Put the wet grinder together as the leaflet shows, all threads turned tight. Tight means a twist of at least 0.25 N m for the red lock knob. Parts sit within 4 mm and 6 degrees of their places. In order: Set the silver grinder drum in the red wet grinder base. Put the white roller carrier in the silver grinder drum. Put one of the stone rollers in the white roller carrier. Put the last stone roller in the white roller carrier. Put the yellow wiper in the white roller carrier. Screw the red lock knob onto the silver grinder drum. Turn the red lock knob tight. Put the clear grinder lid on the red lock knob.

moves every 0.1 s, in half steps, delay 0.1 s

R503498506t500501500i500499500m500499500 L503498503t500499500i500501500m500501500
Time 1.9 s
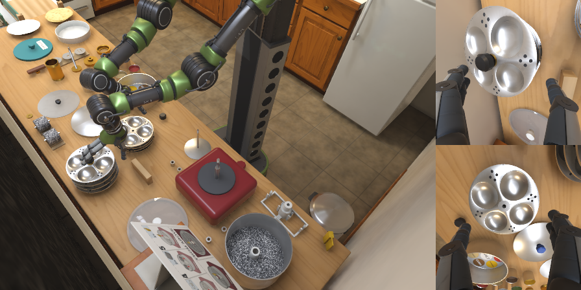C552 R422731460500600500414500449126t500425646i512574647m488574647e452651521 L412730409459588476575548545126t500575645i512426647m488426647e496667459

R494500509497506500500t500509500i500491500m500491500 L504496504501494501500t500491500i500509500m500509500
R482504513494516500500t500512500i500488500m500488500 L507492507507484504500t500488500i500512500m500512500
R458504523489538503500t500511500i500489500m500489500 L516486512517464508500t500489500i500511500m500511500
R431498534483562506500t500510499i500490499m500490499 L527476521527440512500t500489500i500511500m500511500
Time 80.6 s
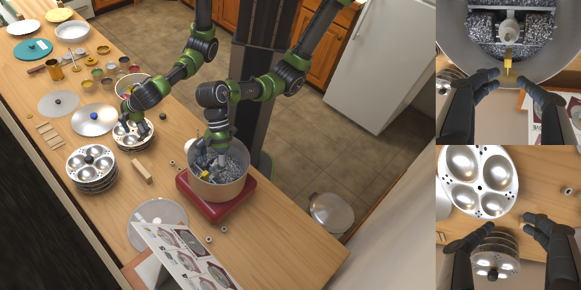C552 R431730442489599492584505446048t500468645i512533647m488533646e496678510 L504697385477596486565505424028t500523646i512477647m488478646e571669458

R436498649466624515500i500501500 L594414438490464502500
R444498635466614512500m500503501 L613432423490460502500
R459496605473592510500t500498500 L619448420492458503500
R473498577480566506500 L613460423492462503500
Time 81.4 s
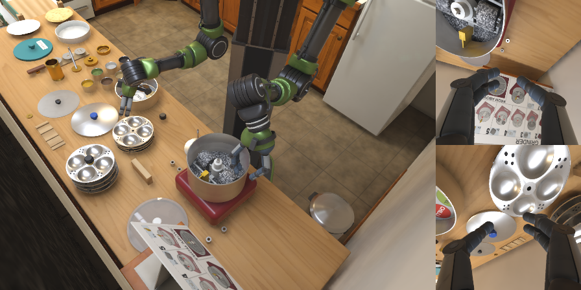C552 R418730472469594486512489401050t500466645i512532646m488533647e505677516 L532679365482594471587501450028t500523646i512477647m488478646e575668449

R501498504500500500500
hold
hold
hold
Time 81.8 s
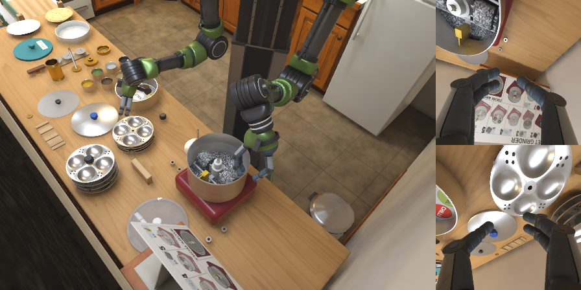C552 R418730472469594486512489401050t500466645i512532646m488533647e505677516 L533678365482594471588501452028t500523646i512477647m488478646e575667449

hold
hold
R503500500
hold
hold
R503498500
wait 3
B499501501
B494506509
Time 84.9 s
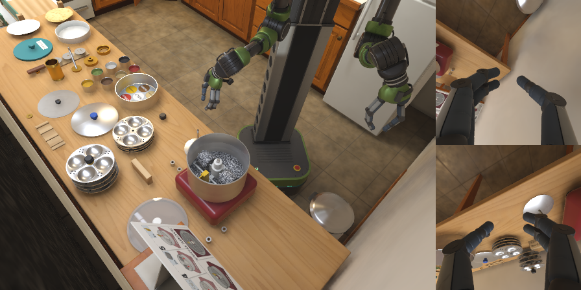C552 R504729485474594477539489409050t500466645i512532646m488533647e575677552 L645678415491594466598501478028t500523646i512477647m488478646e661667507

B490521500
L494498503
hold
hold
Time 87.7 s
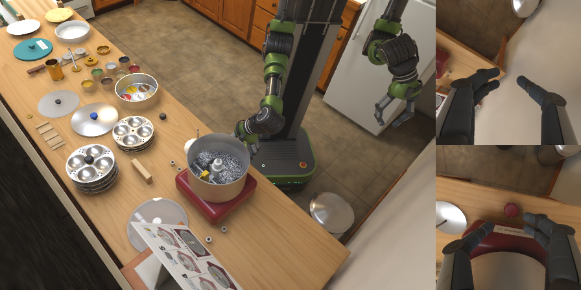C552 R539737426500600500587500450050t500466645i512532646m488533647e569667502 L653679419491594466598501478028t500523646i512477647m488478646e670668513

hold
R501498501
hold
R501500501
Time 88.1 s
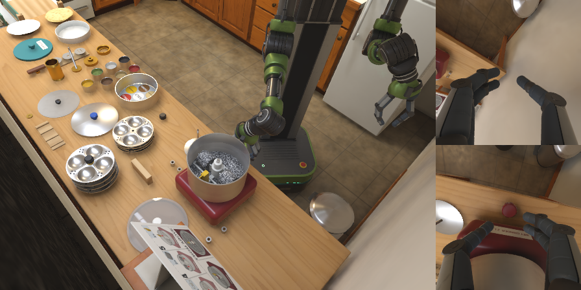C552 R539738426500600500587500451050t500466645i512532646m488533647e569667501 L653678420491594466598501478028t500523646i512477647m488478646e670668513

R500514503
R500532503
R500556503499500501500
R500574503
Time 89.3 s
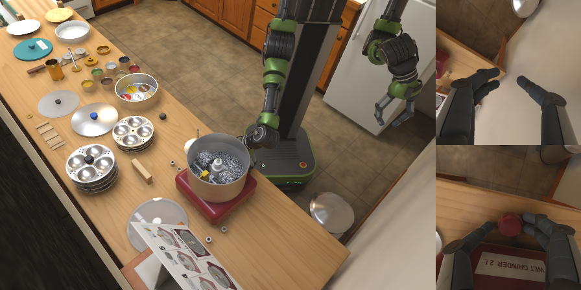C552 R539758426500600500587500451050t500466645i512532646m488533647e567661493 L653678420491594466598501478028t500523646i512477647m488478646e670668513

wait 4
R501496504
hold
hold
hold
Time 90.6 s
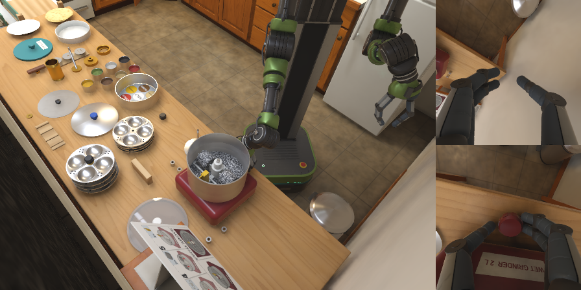C552 R539758426500600500587500451042t500470645i512529646m488529647e567661493 L653678420491594466598501478028t500523646i512477647m488478646e670668513

Rt500505500i500496500m500494500
Rt500499500i500499500m500499499
Rt500506498i500496499m500495498
Rt500512496i500492498m500491497
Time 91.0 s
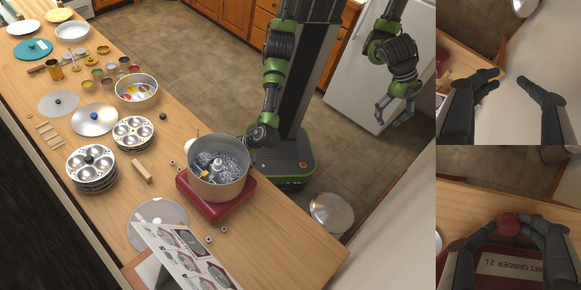C552 R539758426500600500587500451036t500472646i512526647m488525647e567661493 L653678420491594466598501478028t500523646i512477647m488478646e670668513

Rt500517495i500489497m500488497
R503496503t500515495
R503488503t500514496i500488497m500487497
R503476506
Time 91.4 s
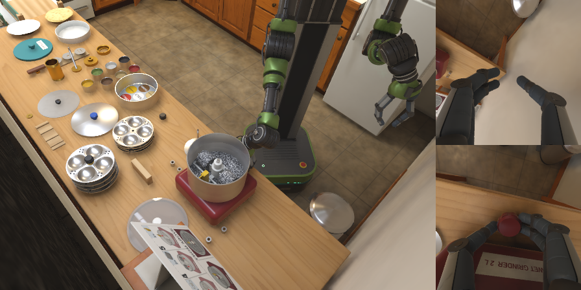C552 R539758426500600500587500451033t500475645i512525646m488525647e567661493 L653678420491594466598501478028t500523646i512477647m488478646e670668513

R500452514
R498428525
R495400540
R495380545500498500500
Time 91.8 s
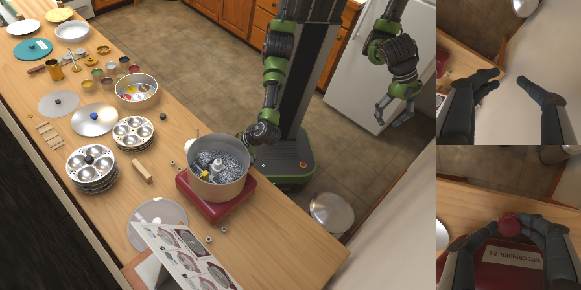C552 R539752427500600500587500451033t500475645i512525646m488525647e568665499 L653678420491594466598501478028t500523646i512477647m488478646e670668513

R496362538500486500500
R498350523501472499500
R496338504501460499500
R490330490503452500500
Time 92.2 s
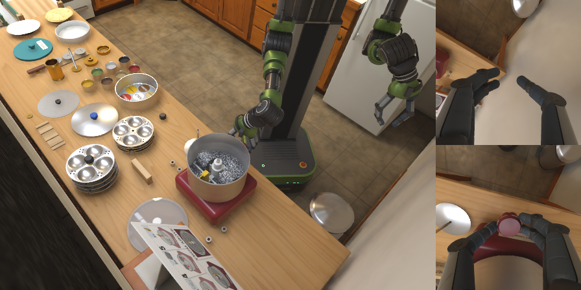C552 R538732433500600499590500456033t500475645i512525646m488525647e570671511 L653678420491594466598501478028t500523646i512477647m488478646e670668513

R481330476501444499500
R471334461501438499500
R455356437500426500500
R439384410499416501500
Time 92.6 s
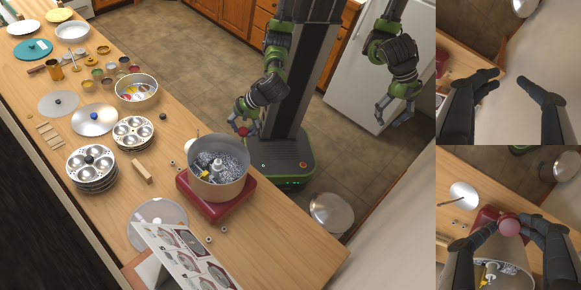C552 R535707429501600500599499483033t500475645i512525646m488525647e569670509 L653678420491594466598501478028t500523646i512477647m488478646e670668512

R425422388499408501500
R413456374497402503500
R415490375497404503500
R423514387497412503500
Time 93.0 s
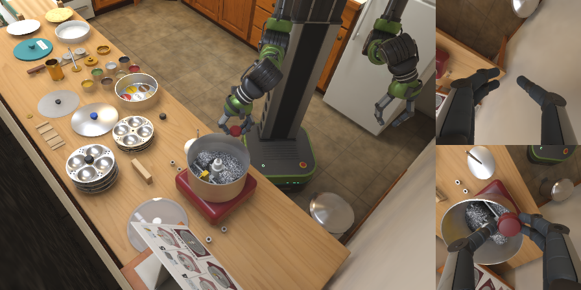C552 R525692413501600501595499531033t500475645i512525646m488525647e563664498 L653678420491594466598501478028t500523646i512477647m488478646e670668512

R442526416496430501500
R464528445497450500500
R483522472497470500500
hold
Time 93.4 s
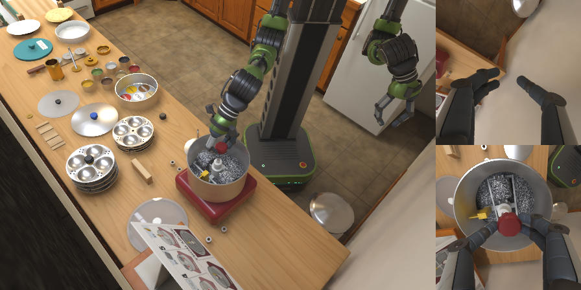C552 R514695398500600501574499567033t500475645i512525646m488525647e556656490 L653678419491594466598501478028t500523646i512477647m488478646e670668513

hold
hold
hold
hold
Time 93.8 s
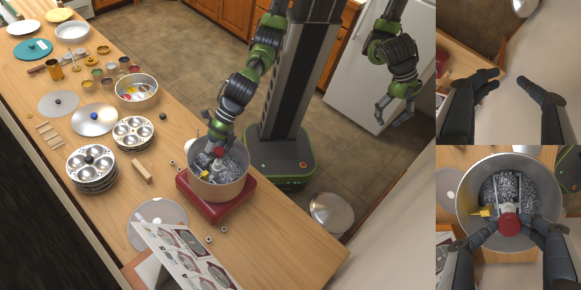C552 R513697396500600500570500572033t500475645i512525646m488525647e555656489 L653678420491594466598501478028t500523646i512477647m488478646e670668513

R503506503
R503516503
R503524503
R501528501
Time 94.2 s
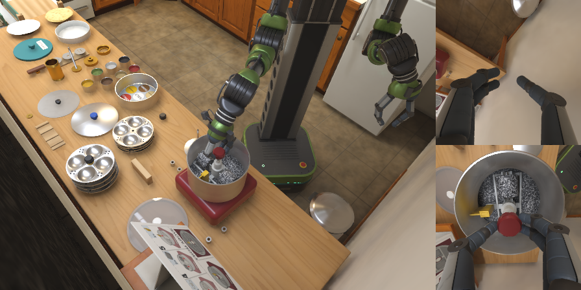C552 R513698396500600500570500572033t500475645i512525646m488525647e555656489 L653678420491594466598501478028t500523646i512477647m488478646e670668513

R501526501
R501522501
R503520503
R503518503
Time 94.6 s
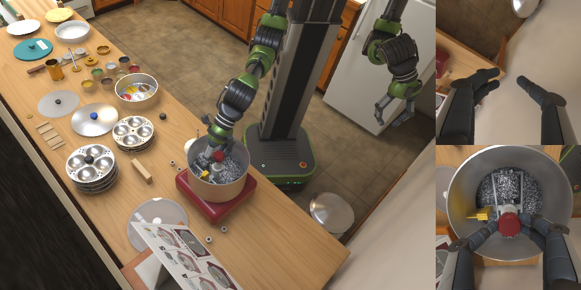C552 R513703396500600500570500571033t500475645i512525646m488525647e555656489 L653678420491594466598501478028t500523646i512477647m488478646e670668513

R503514503
R503512503
hold
hold
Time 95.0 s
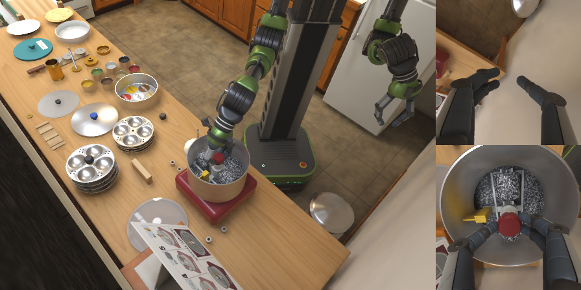C552 R513705396500600500570500571033t500475645i512525646m488525647e555656490 L653678420491594466598501478028t500523646i512477647m488478646e670668513

hold
R501500504500528500500t500512497i500489497
R501500504500558500500t500511497i500490497m500489497
R501500504500596500500t500510497i500491497m500490497
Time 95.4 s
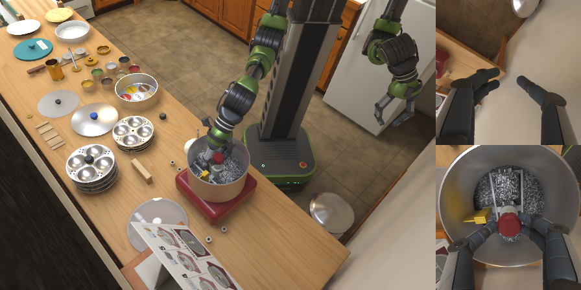C552 R513706396501600500574499567033t500474645i512525646m488525647e555656489 L653678420491594466598501478028t500523646i512477647m488478646e670668513

R501500504500624500500t500509498i500492498m500491498
R500500506500642503500i500493498m500492498
R500500506500652503500t500509498
R500500506494654503500i500494499m500493498
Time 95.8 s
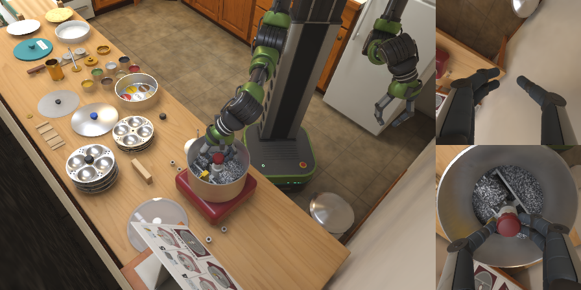C552 R513706396502600500600498509034t500474645i512524646m488524647e556650482 L653678420491594466598501478028t500523646i512477647m488478646e670668513

R500498508487656504500t500508498
R502498510480656503500
R502500510476656499500
R502500510474654495500
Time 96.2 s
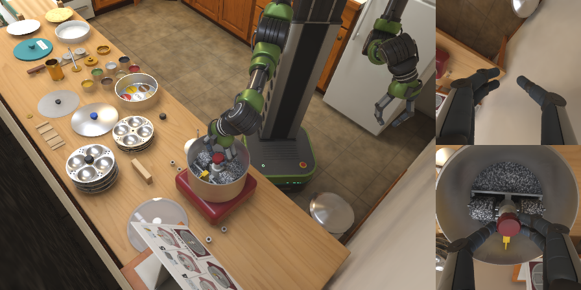C552 R513706396498600491573496432034t500474645i512525646m488524647e553637472 L653678420491594466598501478028t500523646i512477647m488478646e670668513

R502500510476654488500
R503498508480654483500
R504498507483654478500
R504496507487652473500
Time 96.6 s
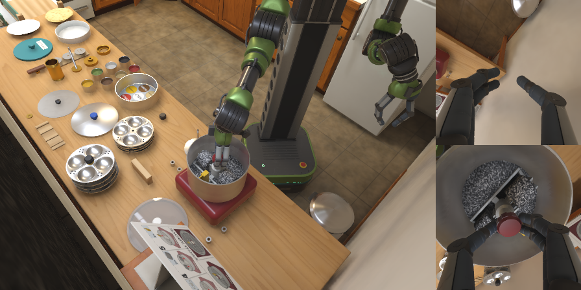C552 R513706397492598482500482402034t500474645i512525646m488524647e548630469 L653678420491594466598501478028t500523646i512477647m488478646e670668513

R504496504490652470500
R503496503495652470500
R504496501501654470500
R503496500507654470500
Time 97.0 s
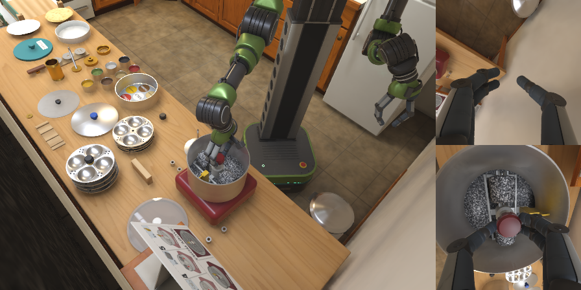C552 R514706397492598484426483435034t500474645i512525647m488524646e542629471 L653678420491594466598501478028t500523646i512477647m488478646e670668513

R503496500511654472500
R501496499515654476500
R503496497515654479500i500494498m500496499
R503496497510654484500
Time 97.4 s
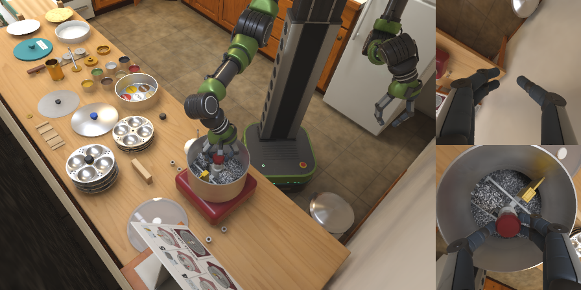C552 R513706396496600496401496512034t500472645i512524646m488523646e539634476 L653678420491594466598501478028t500523646i512477647m488478646e670668513

R503494500504654490500
R503494500499654496500
R503494500497652497500
R501494499496636499500
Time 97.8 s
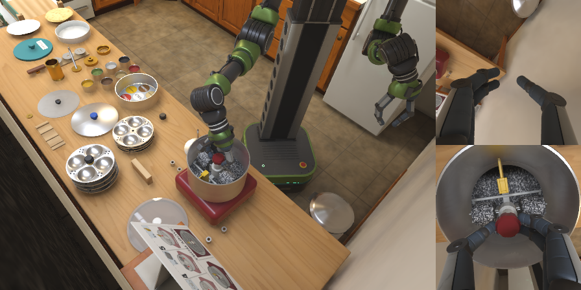C552 R513706396499600502442498581034t500472645i512524645m488523646e543648485 L653678420491594466598501478028t500523646i512477647m488478646e670668513

R501494499494612500500
R500494500494574500500
hold
R500496500497518500500
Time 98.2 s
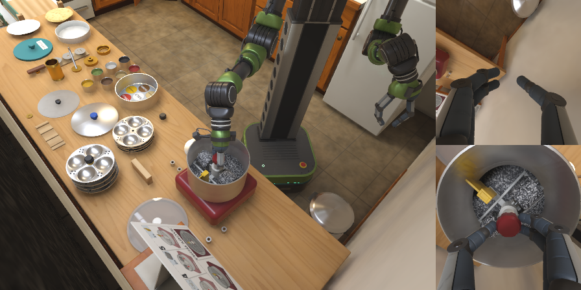C552 R513706396501600500496500600034t500473645i512525646m488524646e549656491 L653678420491594466598501478028t500523646i512477647m488478646e670668513

hold
R501496501
hold
hold
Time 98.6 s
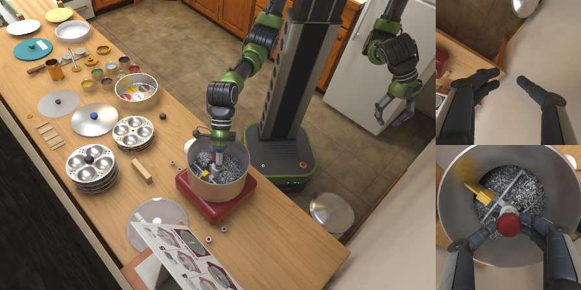C552 R513706396501600500501500600034t500474645i512525646m488525646e550657492 L653678420491594466598501478028t500523646i512477647m488478646e670668513

R501496501500484500500t500506499i500495499m500495499
R501496501500466500500t500502500i500498500m500498500
R501496504500434500500t500499500i500501500m500501500
R501498504500404500500t500498500i500502500m500502500
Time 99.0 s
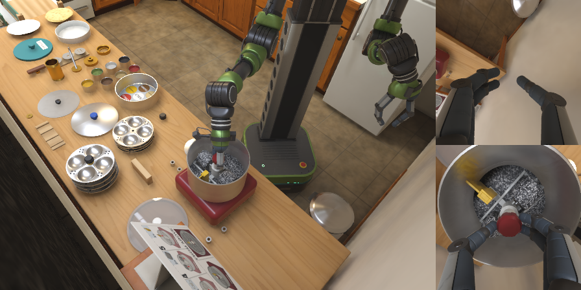C552 R513706396501600500492500600035t500473645i512526646m488525646e550656492 L653678420491594466598501478028t500523646i512477647m488478646e670668513

R501498504500376500500t500497500i500503500m500503500
R504498504500356500500t500497500m500503500
R507496504497346500500i500501500
R509494506494342503500
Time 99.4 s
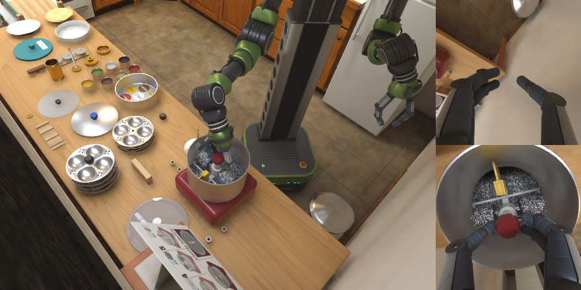C552 R513707396499600501432498574042t500469646i512529646m488528646e544649486 L653678420491594466598501478028t500523646i512477647m488478646e670668513

R507492507487340507500
R509492508483340514500i500501500m500501500
R509494511482340519500
R509494511486342523500
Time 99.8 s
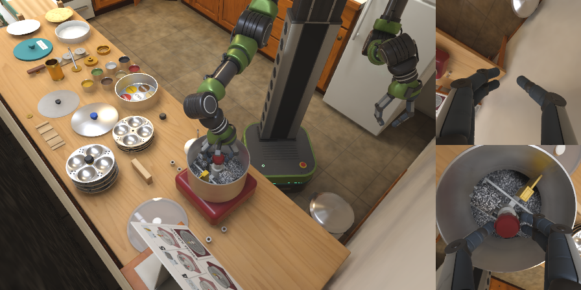C552 R513706396495600493400495497043t500469646i512529646m488529646e538635476 L653678420491594466598501478028t500523646i512477647m488478646e670668513

R507496510492342526500
R507494507499342527500
R506496508506342528500m500501500
R504494507512344528500i500501500
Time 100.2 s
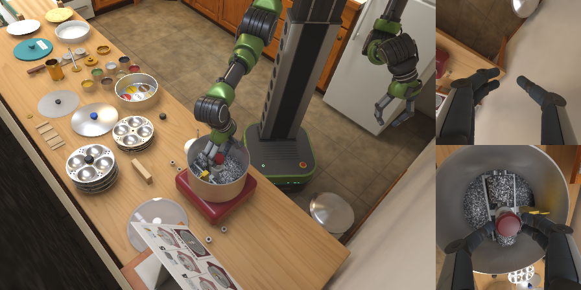C552 R513706397492598481439480423043t500469646i512529646m488530646e541630472 L653678420491594466598501478028t500523646i512477647m488478646e670668513

R503494506517344525500t500499500
R501494504522344524500
R500494503527342518500
R500494503528342514500
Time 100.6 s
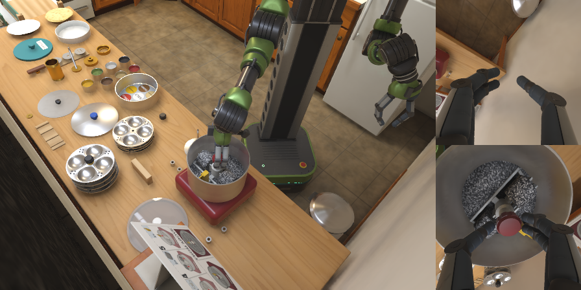C552 R513706396494598483520485403045t500468646i512530646m488530646e548631469 L653678420491594466598501478028t500523646i512477647m488478646e670668513

R499496501531340508500
R500496503528340505500
R500496503521340504500
R500496503513340504500
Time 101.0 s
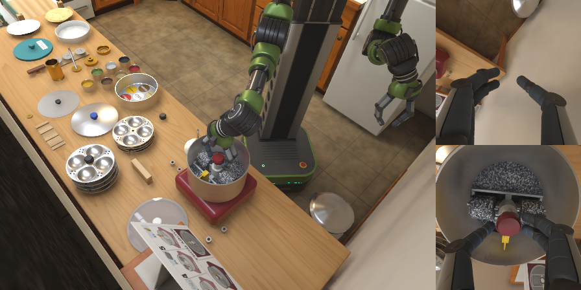C552 R513706396500600496588498452045t500468646i512530646m488530646e553637472 L653678420491594466598501478028t500523646i512477647m488478646e670668513

R500496506504340504500
R500496506500344503500
R499494504499360504500
R499494501497384503500
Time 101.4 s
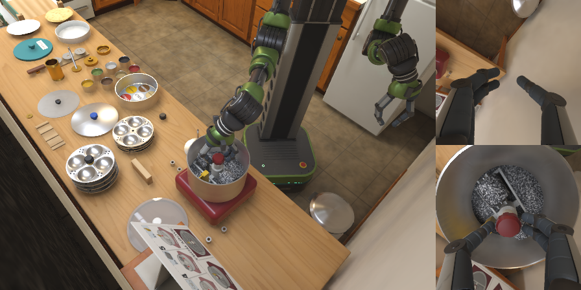C552 R513706396502600501593498535045t500468646i512530646m488530646e556651483 L653678420491594466598501478028t500523646i512477647m488478646e670668513

R500496500497422503500
R499498501497458503500
hold
R503498503
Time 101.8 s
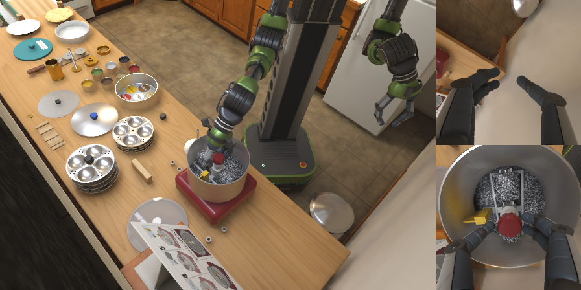C552 R513706396500600500571500571045t500468646i512530646m488530646e555656490 L653678420491594466598501478028t500523646i512477647m488478646e670668513

hold
hold
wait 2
Rt500505500i500496500m500495500
hold
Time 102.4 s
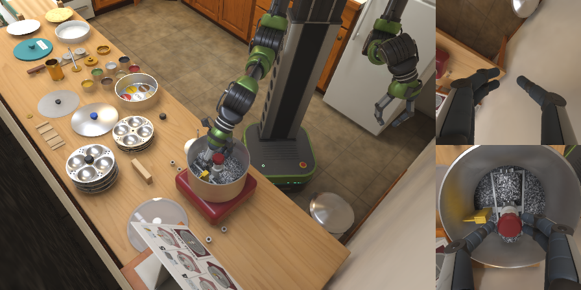C552 R513706396500600499570500571045t500468646i512530646m488530646e555657490 L653678420491594466598501478028t500523646i512477647m488478646e670668513

Rt500505500
Rt500505500i500496501m500501500
Ri500496501m500501500
Rt500501500i500501500m500499500
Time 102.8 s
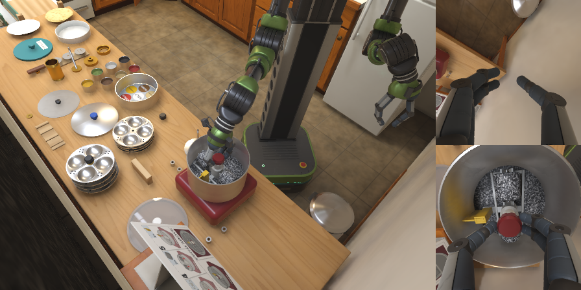C552 R513706396500600500570500571036t500473646i512526646m488528647e555657490 L653678420491594466598501478028t500523646i512477647m488478646e670668513

Rt500504499i500498499m500495499
Rt500507498i500495498m500493499
Rt500509497i500493498m500492498
Rt500506498i500495499m500494499
R503496503500514500500
R501496504500542500500
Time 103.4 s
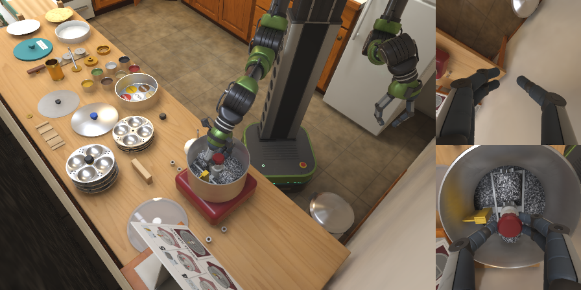C552 R513706396500600500570500571034t500475645i512525646m488527647e555657490 L653678420491594466598501478028t500523646i512477647m488478646e670668513

R501496504500576500500
R501496504500610500500
R501498504500634500500
R501498504500646503500
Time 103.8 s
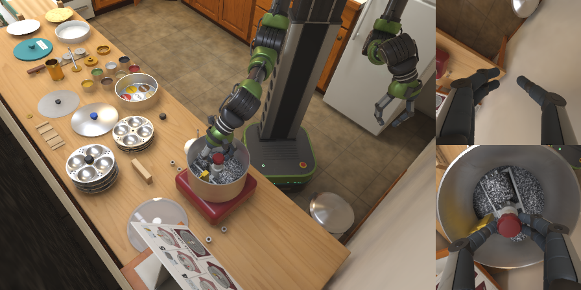C552 R513706396501600500593499537034t500475645i512525646m488527647e556654487 L653678420491594466598501478028t500523646i512477647m488478646e670668513

R501496504497652503500t500507498
R503496506490654504500t500508498i500495499m500494499
R504496507483654503500t500509498i500494499m500493499
R503496508477654500500
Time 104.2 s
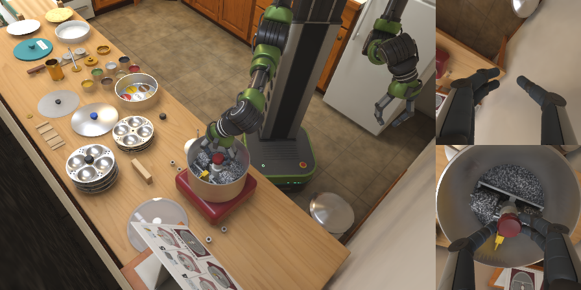C552 R513706396500600496590499457034t500475645i512525646m488527647e554641475 L653678420491594466598501478028t500523646i512477647m488478646e670668513

R503498508473652496500m500493498
R503498508474652492500
R504498507476652485500
R503498506478652479500
